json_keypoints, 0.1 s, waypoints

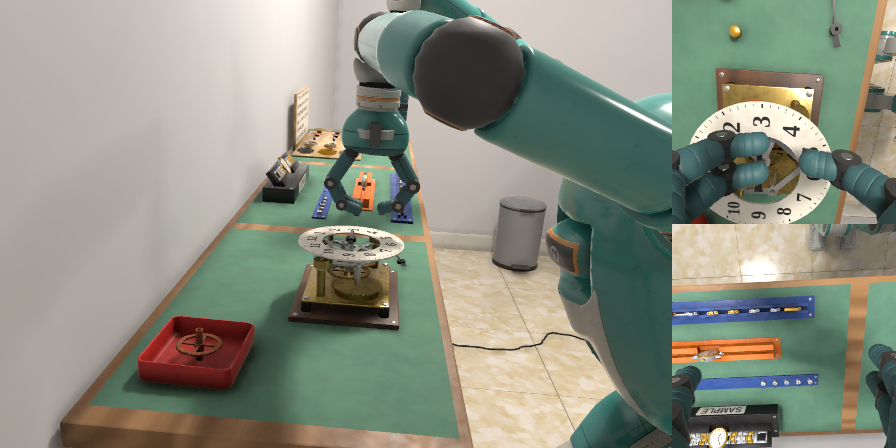R 416 -338 213, 0 0 -100, 0 100 0, 126, tips 0 -75 146, 12 74 147, -12 74 147. L 451 53 110, 1 0 -100, -100 -1 -1, 20, tips 0 19 129, 12 -18 131, -12 -18 131. Base. Camera 445 903 355, 6 -95 -30, -100 -8 5
{"right": {"points": [415.9, -337.6, 332.6, 415.9, -410.6, 212.6, 415.9, -264.5, 212.6], "thumb": [0.0, -74.9, 145.6], "index": [11.5, 73.6, 146.7], "middle": [-11.5, 73.6, 146.7]}, "left": {"points": [450.4, 52.9, 230.4, 431.2, 52.9, 110.3, 471.2, 53.2, 110.5], "thumb": [0.0, 19.0, 129.0], "index": [11.5, -18.1, 131.0], "middle": [-11.5, -18.1, 131.1]}, "base": [0.0, 0.0, 0.000]}

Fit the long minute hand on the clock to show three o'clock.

{"right": {"points": [416.6, -337.6, 332.6, 416.6, -410.5, 212.5, 416.6, -264.4, 212.6]}, "left": {"points": [409.3, -21.0, 201.8, 392.2, -24.7, 81.5, 431.6, -19.1, 82.3], "thumb": [0.0, 18.3, 129.0], "index": [11.5, -18.5, 130.9], "middle": [-11.5, -18.5, 131.0]}, "base": [0.6, 0.7, 0.000]}
